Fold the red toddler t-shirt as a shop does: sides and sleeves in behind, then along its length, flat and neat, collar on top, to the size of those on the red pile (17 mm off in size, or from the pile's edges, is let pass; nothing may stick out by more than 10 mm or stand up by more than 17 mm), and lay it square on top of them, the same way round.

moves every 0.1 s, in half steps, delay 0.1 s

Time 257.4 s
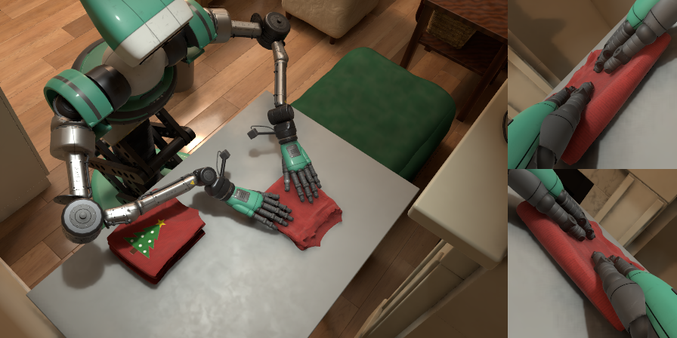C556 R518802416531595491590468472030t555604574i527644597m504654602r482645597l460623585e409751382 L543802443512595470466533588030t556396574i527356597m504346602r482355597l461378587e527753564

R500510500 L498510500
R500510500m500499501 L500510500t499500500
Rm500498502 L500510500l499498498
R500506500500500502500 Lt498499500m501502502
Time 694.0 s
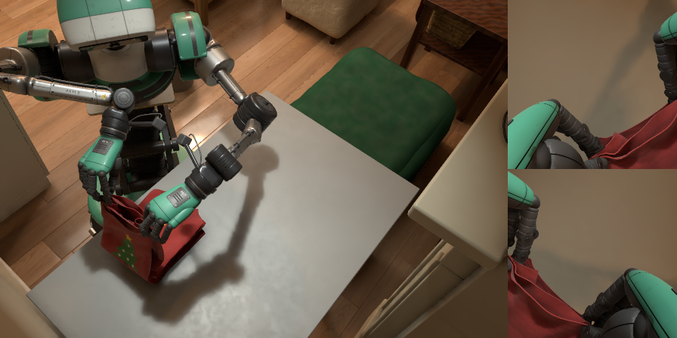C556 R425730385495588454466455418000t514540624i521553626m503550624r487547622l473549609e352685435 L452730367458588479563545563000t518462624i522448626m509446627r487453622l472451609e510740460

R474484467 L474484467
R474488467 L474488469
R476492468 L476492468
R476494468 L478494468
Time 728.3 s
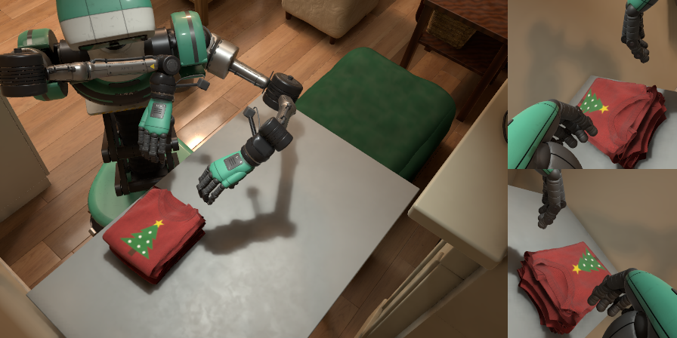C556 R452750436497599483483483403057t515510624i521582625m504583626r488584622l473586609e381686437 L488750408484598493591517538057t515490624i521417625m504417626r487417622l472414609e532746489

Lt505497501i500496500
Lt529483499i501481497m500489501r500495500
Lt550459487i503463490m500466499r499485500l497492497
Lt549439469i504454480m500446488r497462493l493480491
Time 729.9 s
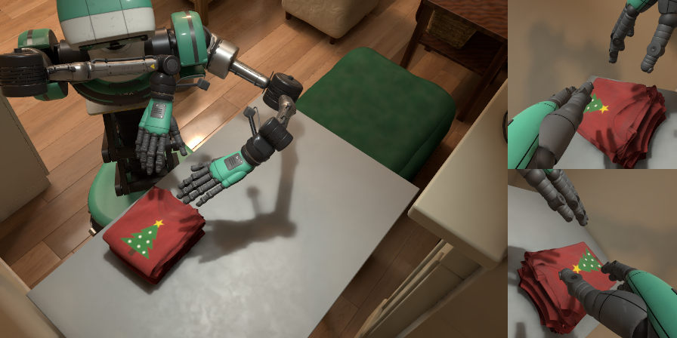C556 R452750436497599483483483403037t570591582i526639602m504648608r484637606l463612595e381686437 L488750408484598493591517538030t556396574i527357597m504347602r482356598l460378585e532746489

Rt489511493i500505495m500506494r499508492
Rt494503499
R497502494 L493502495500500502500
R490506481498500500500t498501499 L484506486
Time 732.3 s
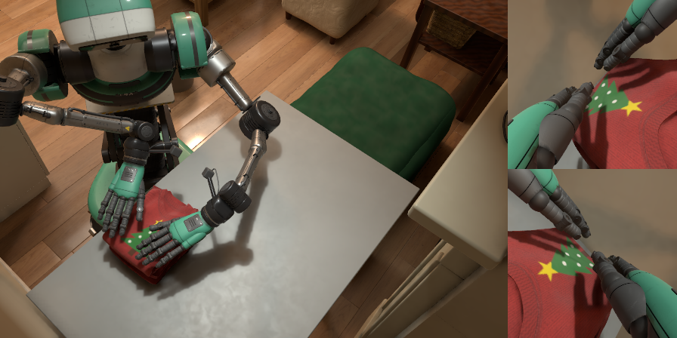C556 R432776401493595470478469407030t556604574i526644597m504654602r483644598l460623585e368697427 L462777379472595486585531543030t556396574i527357597m504347602r482356598l460378585e516760472

R498532500e504530485 L500530500
R500520500e500530486 L500522500
R500512500e499528488 L498514500
R500510502 L498512502
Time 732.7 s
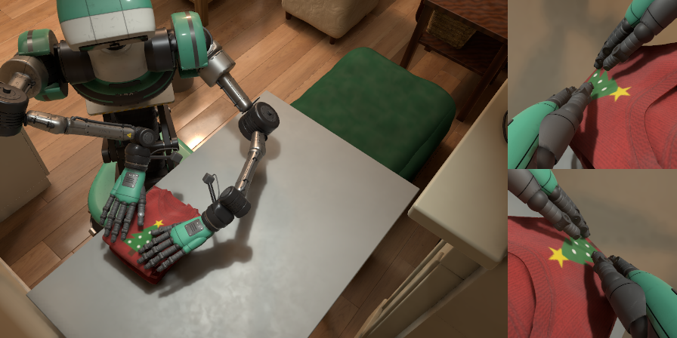C556 R432782401493595470478469407030t556604574i526644597m504654602r483645598l460623585e369702424 L462782379472595486585531543030t556396574i527357597m504347602r482356598l460378585e516762473

R500512502 L500512502e502500504
R500512500 L502510500
R500510500 L500508500
hold
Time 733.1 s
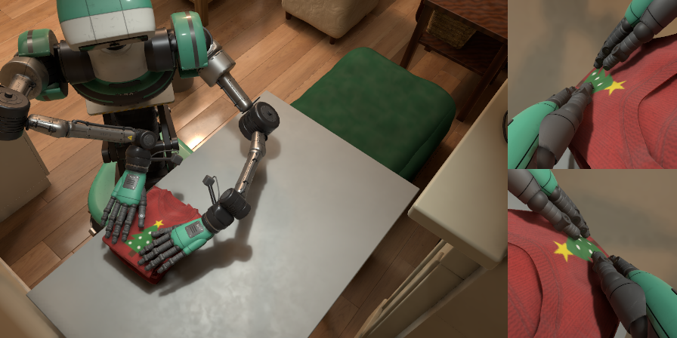C556 R432784401493595470478469407030t556604574i526644596m504654602r483645597l460623585e369704424 L462785379472595486585531543030t556396574i527357597m504346602r482356598l460378585e516762473

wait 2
Ri501499501
hold
Lm501501500
hold
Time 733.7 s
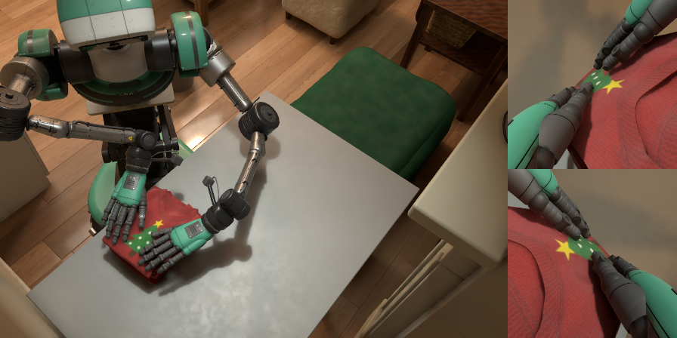C556 R432784401493595470478469407030t556604574i527643597m504654602r483645597l460623585e369704424 L462785379472595486585531543030t556396574i527357597m504347602r482355598l460378585e516762473

hold
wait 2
Lm500500501
hold
hold
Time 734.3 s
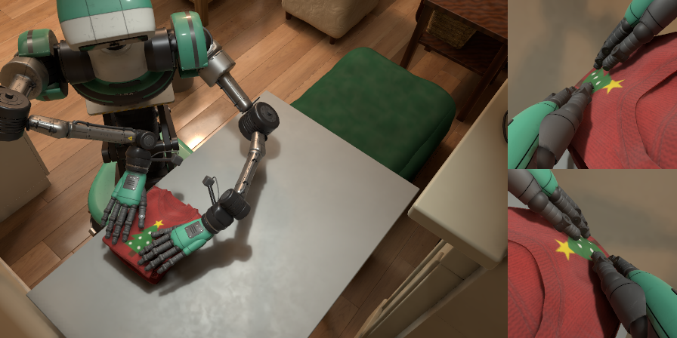C556 R432784401493595470478469407030t556604574i527643597m504654602r483645597l460623585e369704424 L462785379472595486585531543030t556396574i527357597m504346602r482355598l460378585e516762473

hold
Lm499500500
hold
hold
hold
Ri499500500
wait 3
Ri501500500
Lm500501501
hold
L500500502
R500502502 L500502502
R500504502 L500506500m501500500
R498506500 L500506500
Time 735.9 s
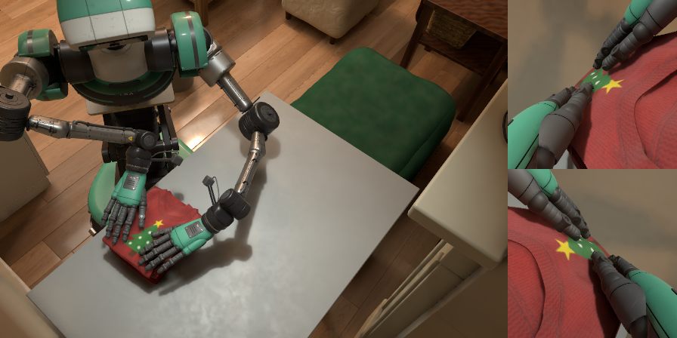C556 R432784401493595470478469407030t556604574i527644596m504654602r483645597l460623585e369704424 L462785379472595486585531543030t556396574i527356597m504347602r482355598l460378585e516763473

R498506500 L500506500
R500506500i500499501 L500504500
Rm500499501 L500504500
L500504500m500501501
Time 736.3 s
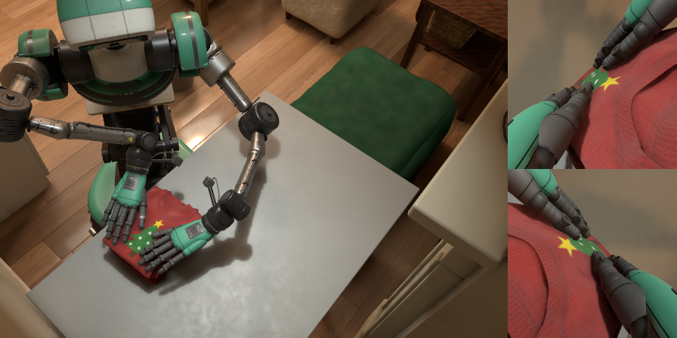C556 R432785401493595470478469407030t556604574i527644597m504654601r483645597l460623585e370704423 L462786379472595485585531543030t556396574i527356597m505346601r482355597l460378585e516763474

R498502500 L500504500
R498504500r499500501 L500504500502500500500m499501502
Rm500498501
R500504500 L500504500i500501501
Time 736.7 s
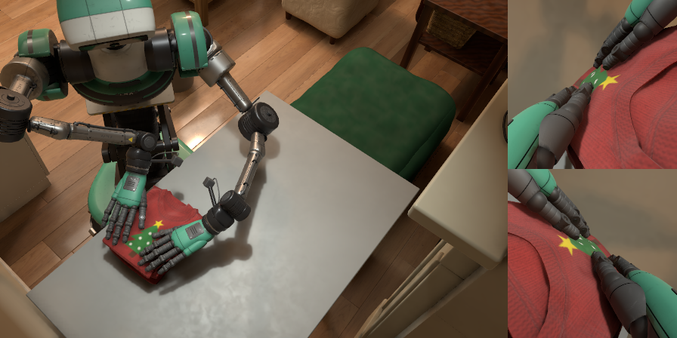C556 R432786401493595470478469408030t556604574i527644596m505653601r482646597l460623585e370705423 L462787379472595486584532543031t556396574i527356596m504345601r482355597l460378585e515763474

Rr499500500 L500504500m500503502
R500504500r499501499 Li500502501
Rm500498502 L500506500
R500504500m500498503r500500499 Lt499499500m499502502
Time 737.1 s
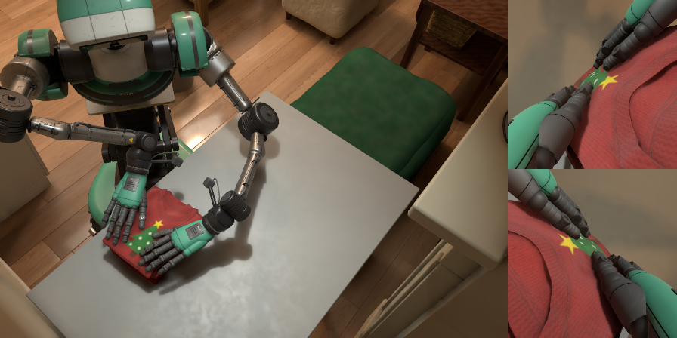C556 R432786401493595469478469408030t556604574i527644596m505653601r482647596l460623585e370705423 L462787379471595486584532543030t556396574i527356596m505346601r482355597l460378585e515763474

Ri499498502 Lm499502503
Li500502503
Lt501500500
Rr500501498 Lm499503504
Rr500501497 Lt499500500r500501501
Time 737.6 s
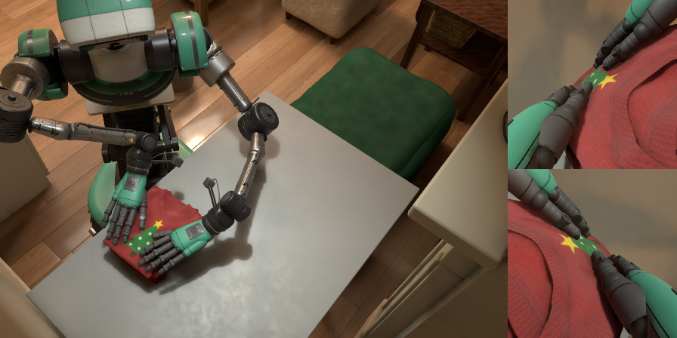C556 R432786401493595469478468408030t556604574i526644596m504654601r482645598l460623585e370705423 L462787379471595486584532543030t556396574i527356596m504346601r482355597l460378585e515764474

R500498500i500498502m499498503r500501496 L500500500
R500490500r499502495 L500490500t500500501m499503504
R500480500i500499502r499503493 L500482500t501500500
R500476500i500499502r499500500 L500476500i501502502m500503503
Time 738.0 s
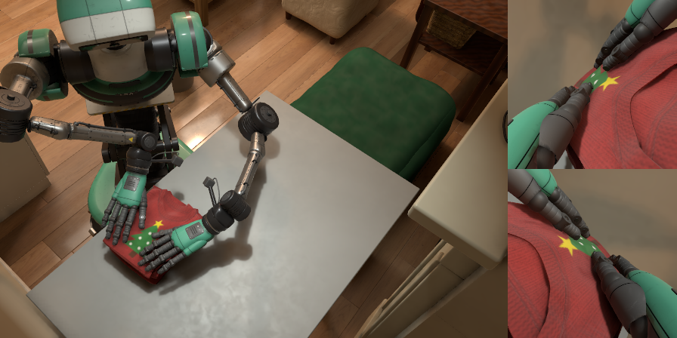C556 R432784401493595470478469407029t556604574i526643597m504652603r482646594l460623585e369704423 L462785379472595486584532543029t556396574i527357598m504347603r482356598l460378585e516763473

R500472500i500500501m500499501r500500502 L500472500500498498500t498499500i500500501
R500470500500502500500i500500499m500501499r501498505 L502470498500498498500t499500500i500499499m500499498r500499500
R500468502i500501499m501502498r501498503 L502470500
R502470504 L504470502502500498500t501501500i500498497m500498497
